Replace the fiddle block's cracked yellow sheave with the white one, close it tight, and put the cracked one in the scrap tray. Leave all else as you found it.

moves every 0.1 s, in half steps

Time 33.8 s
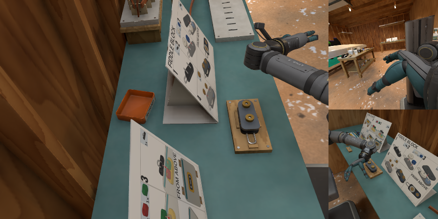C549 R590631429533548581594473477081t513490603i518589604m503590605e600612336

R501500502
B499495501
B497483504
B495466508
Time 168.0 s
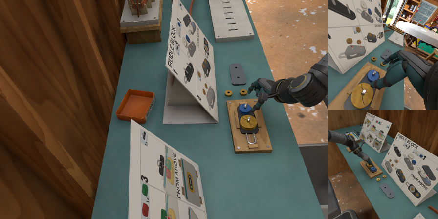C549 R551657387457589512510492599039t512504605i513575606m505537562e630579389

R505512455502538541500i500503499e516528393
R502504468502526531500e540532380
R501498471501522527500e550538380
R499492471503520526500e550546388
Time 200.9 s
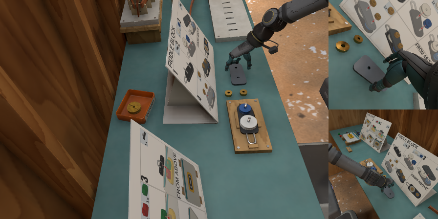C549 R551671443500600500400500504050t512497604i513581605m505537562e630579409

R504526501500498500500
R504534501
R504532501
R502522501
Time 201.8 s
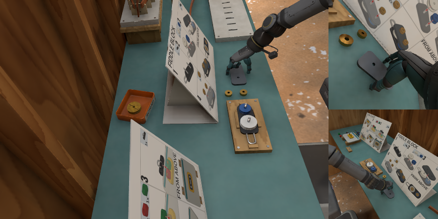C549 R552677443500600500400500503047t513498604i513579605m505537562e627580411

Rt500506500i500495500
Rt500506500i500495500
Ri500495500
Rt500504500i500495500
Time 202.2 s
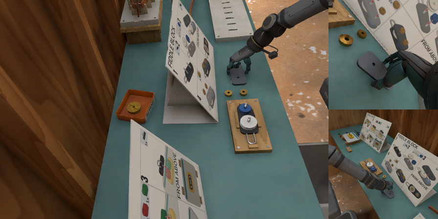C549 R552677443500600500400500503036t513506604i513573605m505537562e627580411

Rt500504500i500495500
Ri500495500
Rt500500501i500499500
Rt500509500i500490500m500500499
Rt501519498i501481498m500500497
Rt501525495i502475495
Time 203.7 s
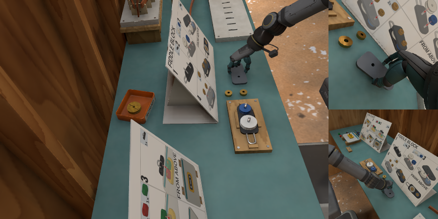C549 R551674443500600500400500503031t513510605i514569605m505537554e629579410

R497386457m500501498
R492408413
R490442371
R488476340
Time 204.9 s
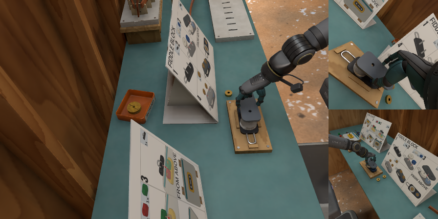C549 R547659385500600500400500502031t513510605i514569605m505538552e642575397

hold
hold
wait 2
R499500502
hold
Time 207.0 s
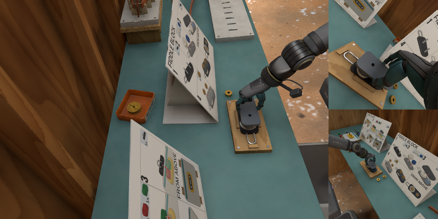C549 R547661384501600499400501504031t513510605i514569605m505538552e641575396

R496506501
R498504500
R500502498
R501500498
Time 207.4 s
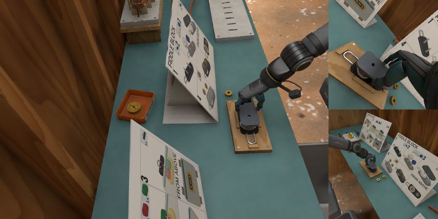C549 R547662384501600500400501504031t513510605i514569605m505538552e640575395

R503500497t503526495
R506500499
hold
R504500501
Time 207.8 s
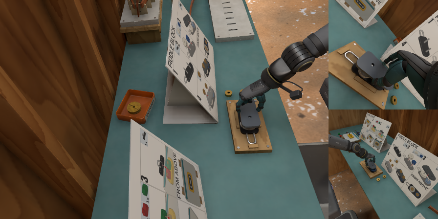C549 R548662384501600500400501504031t513509605i514569605m505538552e640575395

R505498503
R503498505
R502498508
R500500508
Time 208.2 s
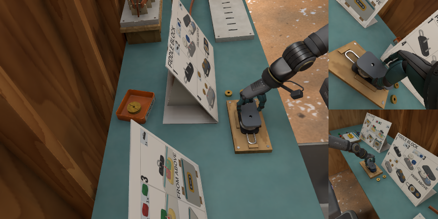C549 R548662384501600500400501504031t514510605i514569605m505538552e641575396

R498500507
hold
R495500505
R495498503
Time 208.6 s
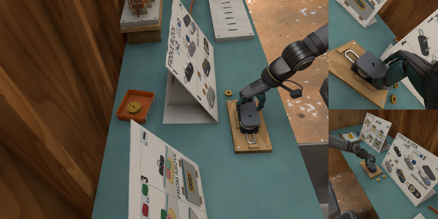C549 R548662385501600499400501504031t514510605i514569605m505538552e641575396

R494498501
R494498500
R495500497
R500500498
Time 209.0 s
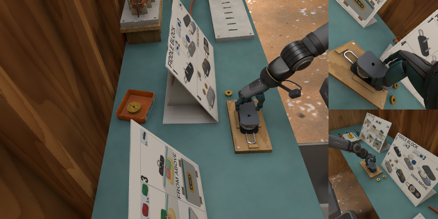C549 R547662385501600500400501504031t514510605i514569605m505538552e640575395

R503500497
hold
R502502501
hold
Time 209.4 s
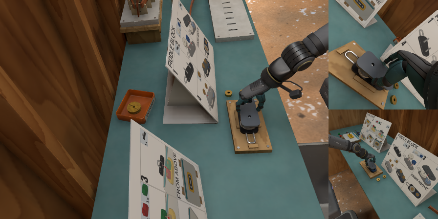C549 R548662384501600499400501504031t514510605i514569605m505538552e640575395

hold
hold
hold
R500504500
R501508498
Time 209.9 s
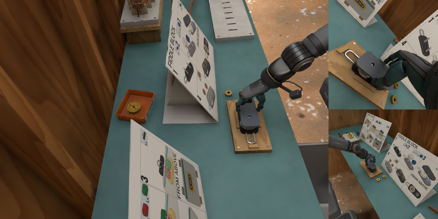C549 R548663384501600499400501504031t514510605i514569605m505538552e640575395

hold
hold
R500502500
Rt501526495
hold
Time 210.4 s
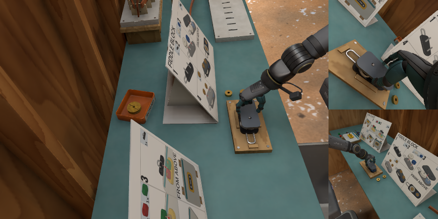C549 R548664384501600500400501504031t514510605i513569605m505538552e640575395

hold
Rt501524495i502477495
Rt501520497i501480497
R498502500t501518497i501482497
R498504500t500516498i500484498
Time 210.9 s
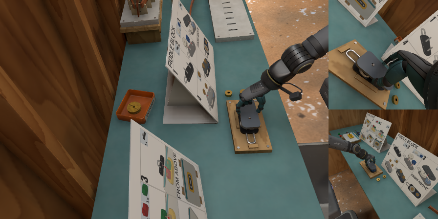C549 R548664384501600499400501504032t513509605i513569605m505538552e640576395

R498504500498498500500t500515498i501485498
Rt500514498i501486498
R500502500500500500500i501487499
R500500502500504500500t501513499
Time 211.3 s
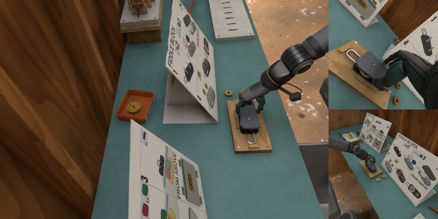C549 R548665384501600499400501504032t513509604i513569605m505538552e639576395

R502500501
R503500503500500500500i501487499
R501500504500496500500
Rt500512499
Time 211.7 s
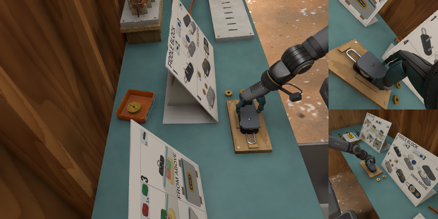C549 R548665384501600499400501504032t513509605i513570606m505538552e639576395

R499500502500500500500
R499500502500504500500i501487499
R498502500
R498504500500500500500
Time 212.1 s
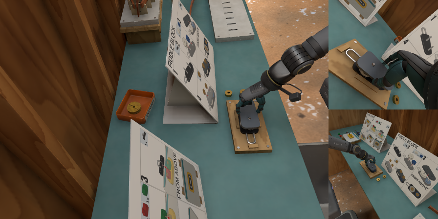C549 R548665384501600499400501505032t513509605i512570606m505538552e639576395

R500506500
R500508500
hold
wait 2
R500500502
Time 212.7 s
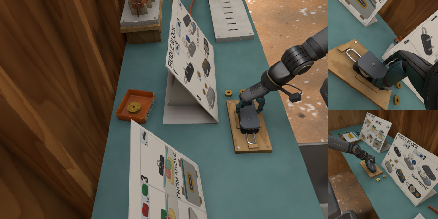C549 R548665384500600499400500504032t512509605i512570605m505538552e639576395

R500496502
R500496500
R498496500500498500500
R498500500
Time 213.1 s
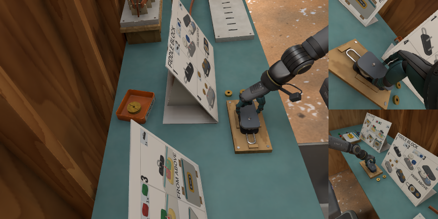C549 R548665384501600499400501504032t513509605i512570605m505538552e639576395

hold
R498502500500498500500
R498502500500496500500
R500500500500500500500
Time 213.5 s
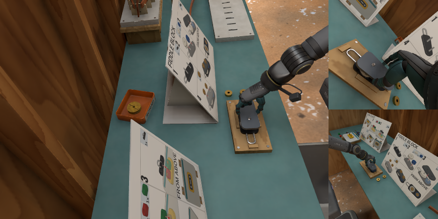C549 R548665384500600499400500503032t513509605i512570606m505538552e639576395

R500500500500504500500
R502498500
R502500501
R501500504500498500500
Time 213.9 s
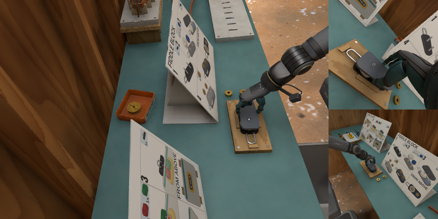C549 R548665384500600499400500505032t513509605i512570606m505538552e639576395

R501500504500494500500
R499498504500496500500
R499498502500500500500
R499498502500504500500
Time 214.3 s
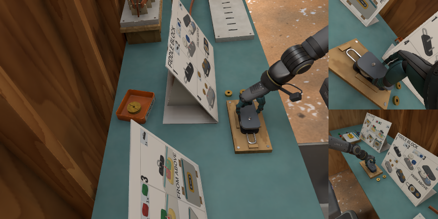C549 R548665384500600499400500503032t513509605i512570606m505538552e639576395

R498500500500506500500
R498500500500502500500
hold
R500502500
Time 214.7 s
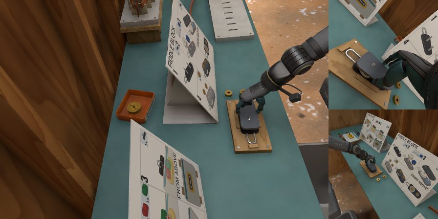C549 R548665384500600500400500505032t513509605i512570606m505538552e639576395

R500504500498498500500
R500506500
hold
hold
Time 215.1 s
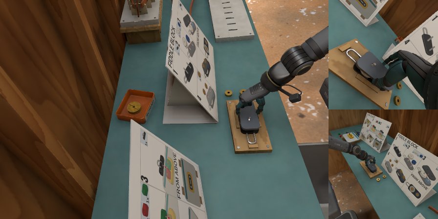C549 R548666384500600499400500504032t513509605i512570606m505538552e639576395

hold
hold
Rt500506500i501494500
Rt500501500i500499500
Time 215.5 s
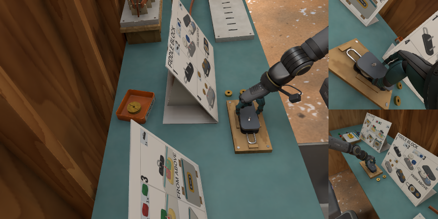C549 R548666384500600499400500504032t512509605i513570606m505538552e639576395

Rt500499500i500501500
Rt500499500i500502500
Rt500498500i500502500
Rt500497500i500503500
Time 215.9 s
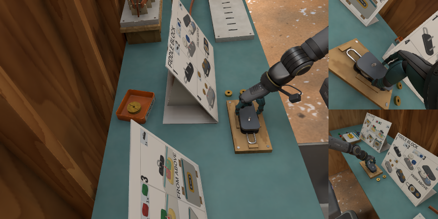C549 R548666384500600499400500504035t512507605i513572606m505538552e639576395

Rt500491500i500508500m500499504
Rt500490500i500509500m500500505
Rm500500505
Rt500497500m500500505
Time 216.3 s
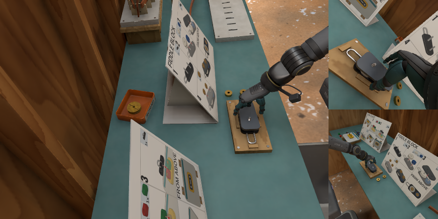C549 R548666384500600499400500504049t512498605i513581606m505538557e639576395

Rm500499504
Rm500499504
hold
hold
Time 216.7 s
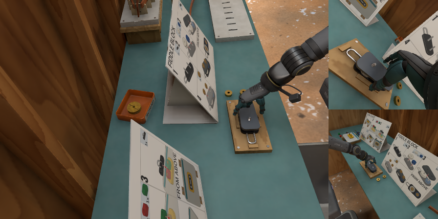C549 R548666384500600499400500504050t512497605i513582606m505537562e639576395

R499478504502476500500t500504500i500495500m500500501
R498456509502452500500t500510500i500490500
R492446533502434500500t500511500i500489500
R480454561500430502500t500510500i500490500
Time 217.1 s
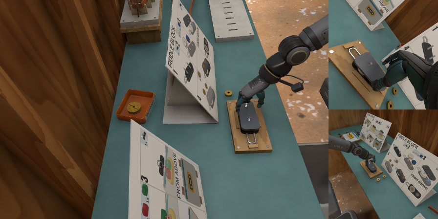C549 R548661386501600500402501481035t512506605i513572606m505537562e640575399

R472468586499430502500t500509500i500492500
R463480613499424502500t500501500i500498500
R459490632499418502500t500497500i500499500e423532563
R460506634499432502500t500501500i500498500
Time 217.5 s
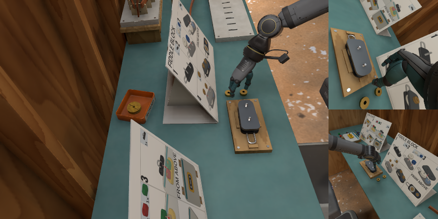C549 R542658403501600501417501444031t512509605i513567606m505537562e633577406

R467524620
R479542586t500503500
R488554549t500500499i500498500
R495558520t500503500i500499500
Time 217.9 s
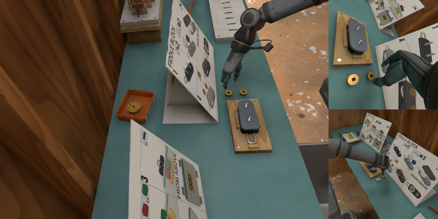C549 R539664416500600500425500434027t512511605i513564606m505537562e624583414

R498556507
R500540502t500502500
R500524502
hold
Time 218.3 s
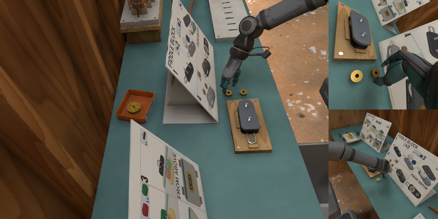C549 R538670417500600500425500434024t513514605i513564606m505537562e621585415

hold
hold
R500512500
R498524500
R498534500
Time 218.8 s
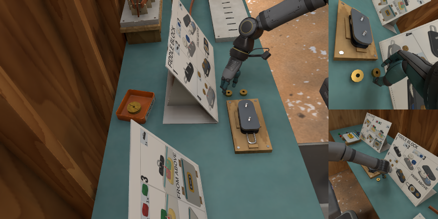C549 R538672417500600500425500434024t513514605i513564606m505537562e620585416

R498532500
hold
hold
hold
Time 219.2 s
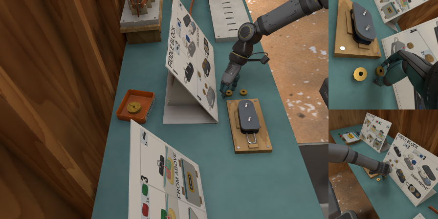C549 R538676417500600500425500434024t513514605i513564606m505537562e619587417

Rt500503500i500496500
R500500500t500505500i500493500
hold
Rt500505500i500493500
